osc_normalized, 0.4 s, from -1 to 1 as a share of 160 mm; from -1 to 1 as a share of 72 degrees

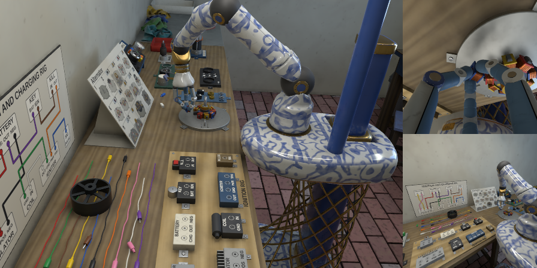R 435 -211 74, -12 14 -98, -90 -43 5, 10, tips 0 -4 145, 16 9 149, -14 9 148. Base. Camera 413 1113 743, -3 -86 -52, -100 0 5

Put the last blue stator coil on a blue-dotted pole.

[-0.067, -0.050, -0.168, -0.002, 0.009, -0.041, 1.00, 0.000, 0.000, 0.000, 0.000, 0.000, 0.000, 0.000, 0.000, 0.000, 0.000, 0.000, 0.000]
